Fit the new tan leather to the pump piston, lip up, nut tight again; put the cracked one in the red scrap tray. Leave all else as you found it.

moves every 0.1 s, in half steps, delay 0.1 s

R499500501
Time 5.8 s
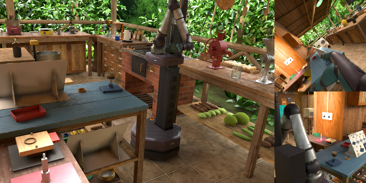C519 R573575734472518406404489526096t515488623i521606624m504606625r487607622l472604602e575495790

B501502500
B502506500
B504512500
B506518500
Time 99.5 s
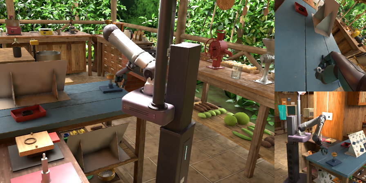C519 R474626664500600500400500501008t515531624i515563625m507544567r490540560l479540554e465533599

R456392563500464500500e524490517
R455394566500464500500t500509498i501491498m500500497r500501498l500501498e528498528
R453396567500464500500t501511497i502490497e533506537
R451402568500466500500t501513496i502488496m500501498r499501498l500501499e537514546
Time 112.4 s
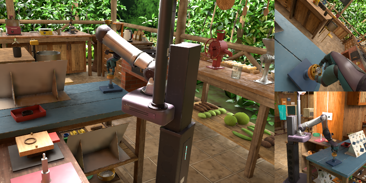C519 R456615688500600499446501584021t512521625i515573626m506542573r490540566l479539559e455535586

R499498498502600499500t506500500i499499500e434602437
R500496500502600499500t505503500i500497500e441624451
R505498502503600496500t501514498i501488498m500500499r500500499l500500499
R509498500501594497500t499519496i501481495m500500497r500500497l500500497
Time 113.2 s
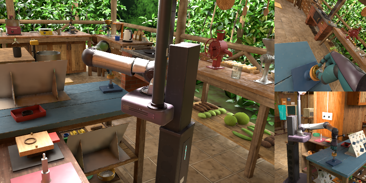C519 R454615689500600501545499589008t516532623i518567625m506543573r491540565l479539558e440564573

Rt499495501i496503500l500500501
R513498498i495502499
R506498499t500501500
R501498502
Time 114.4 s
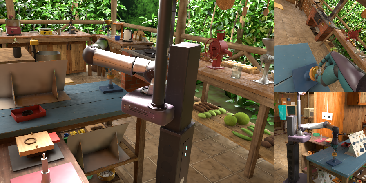C519 R452609689500600500534500594017t515525624i514569625m506543574r490540566l479539559e442557573

R515496499500410500500
R517498498500408500500
R517498498502410499500e557406545
R514498497502420499500
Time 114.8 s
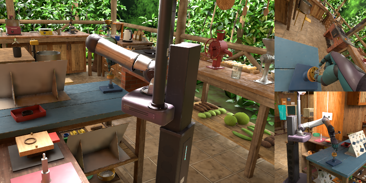C519 R454608688500600499482501598017t515524625i515569625m506543574r490540566l479539559e449538578

R509498500503448501500
hold
R502498499501492502500
hold
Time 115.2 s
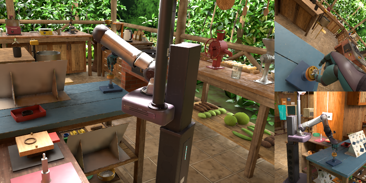C519 R455608689500600500454500589017t515524625i515569625m506543574r490540566l479539559e454533582

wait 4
R504500498
hold
hold
hold
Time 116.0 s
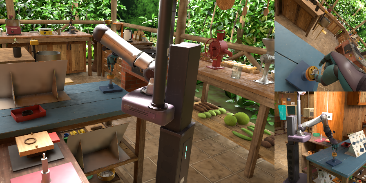C519 R455608688500600500454500589017t515524625i515569625m506543574r490540566l479539559e454533582

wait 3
R503510501t500504499i500498500
R503522501t501509498i501493499m500500498r500500498l500500499
R503528501499506498500t500504499i500498499m500500499r499500500l501500500
R503528501499514498500t499498501i499501501m500500501
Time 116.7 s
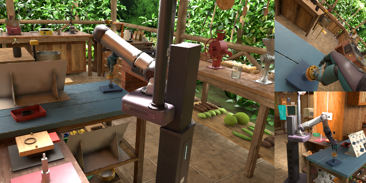C519 R456611689500600500454500589008t516531623i516564624m506543573r490540565l479539559e454534583

R502520499500526500500t499495501m500500501r500500501l500500501
R502514499500536500500i499502501e474532480
R502506499500542500500e470538473
R502502499500544500500
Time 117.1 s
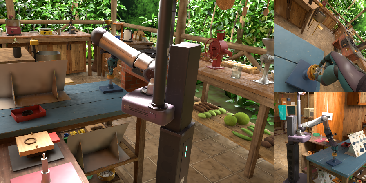C519 R456614689500600500472500596015t515526624i515568626m506543574r490540566l478539560e450539580

R502500499500546500500
R502498499500546500500
R502498499500546500500t502501500e470558477
R502498499500546500500t504501500
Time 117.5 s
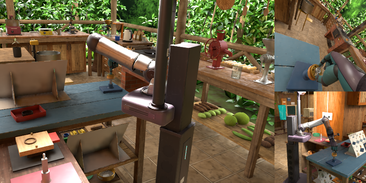C519 R456615689500600499499501600016t510525624i516569626m506543574r490540566l478539560e445547576

R504500498502548499500t507501500i499499499
R504500498500548500500t509501501
R504498498500548500500t510501501
R504498500500546500500t509502500
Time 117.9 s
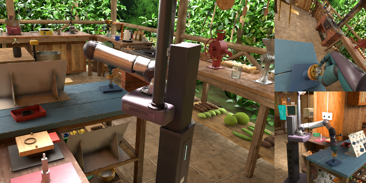C519 R456615689500600500526500597016t509525624i516569625m506543574r490540566l478539560e442556574

R504498498502534499500t507508499i500492499m500500499r500500499l501500499
Rt507514497i500487497m500500497r500500497l501500497
Rt508517496i501484495
Rt509514497i500486496m500500497r500500497l501500497
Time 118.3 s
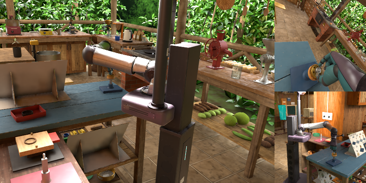C519 R455615689500600501539499592011t507529623i517567625m506543572r490540563l479539557e441560573

Rt509508499i499490498m500500497r500500497l501500497
R504498498t509504500i499493498m500500497r500500497
Rt508503501i498495499m500500497r500500497l500500498
Rt508501501i498496499m500500497r500501498l500501498
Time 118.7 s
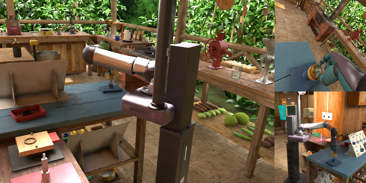C519 R456615689500600501539499592010t507530623i518566625m506543568r491540560l479539554e441560573

Rt508500501i498497499m500501498l500501499
Ri498498499m500501500r499502500l500501500
Rt509499501m500500502r499501502l500500502
Ri498499500m500500503
Rt509498501m500499503r500500503l500500503
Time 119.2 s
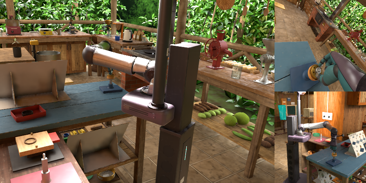C519 R455615689500600501539499592012t507529623i517567625m506544568r490541561l479540555e441560573

R505498497498498501500i499499500l500500502
R505498497498468501500t509496501i499501500m500500502r500500502e513446503
R505500497498434501500t508493501i498505500m500500503r500500502l500500502e533390512
R504494498500420500500t507490501i498508500m500500504r500500502e557354523
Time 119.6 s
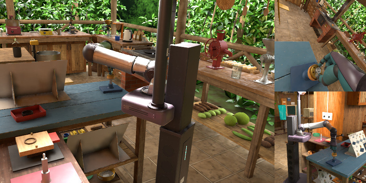C519 R456615689500600499523501597015t511526624i517568626m506543571r490541563l478540557e443552574

R502476499502442499500i498508500r500500502
R500458500504468498500t502493500i499507499l500500501
R503446496506480499500t500484500i499515500r500499501
R507438492509474500500t500481500i500518500r500499501l501499501
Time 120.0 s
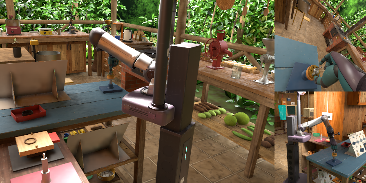C519 R456609689501600501495499600032t515514624i515580625m506543574r490541565l478540559e450535576

R517430485515462499500
R528426476520452499500
R539432467521446498500e595380483
R551440458521444498500e606386488
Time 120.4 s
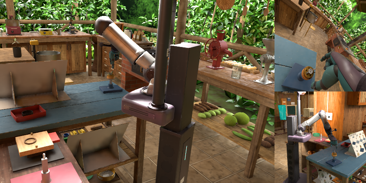C519 R459598686500600510473491596054t515500624i515594625m506543574r490540566l479539560e458522574

R559452454521444498500e607402490
R563458452521444498500
R564464449521442498500
R564464449521442498500
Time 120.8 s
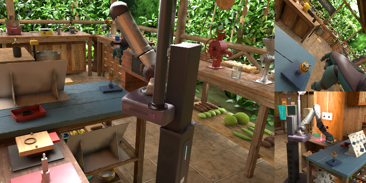C519 R470589678494597523440478577055t515499624i515594625m506543574r490540566l479539560e480501571

R565466451521444498500
R559468454520448499500
R553474459517456498500
R542480467513464498500
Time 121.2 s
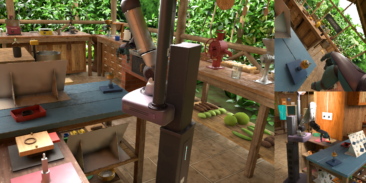C519 R480584670486594532419471552055t515499624i515594625m506543574r490540566l479539560e492495571

R526488480506478499500
R513494491
hold
hold
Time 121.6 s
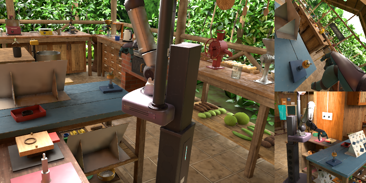C519 R483582668484593533415470543055t515499624i515594625m506543574r490540566l479539560e495495571

hold
hold
hold
hold
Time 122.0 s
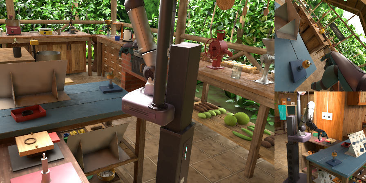C519 R483582668484593533415470543055t515499624i515594625m506543574r490540566l479539560e495495572

hold
hold
hold
hold
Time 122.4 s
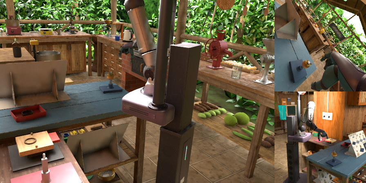C519 R483582668484593533415470543055t515499624i515594625m506543574r490540566l479539560e495495572

done
